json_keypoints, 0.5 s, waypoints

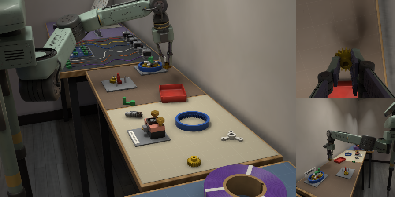R 748 257 106, 13 7 -99, 97 -20 11, 16. Base. Camera 248 -1211 592, 25 89 -39, 96 -29 -4
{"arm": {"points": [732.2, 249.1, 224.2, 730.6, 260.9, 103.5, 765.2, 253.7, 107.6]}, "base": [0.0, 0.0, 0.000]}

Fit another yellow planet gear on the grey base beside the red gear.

{"arm": {"points": [563.4, 279.0, 238.3, 559.3, 293.6, 118.4, 583.1, 276.9, 119.0]}, "base": [-0.2, -0.1, 0.000]}
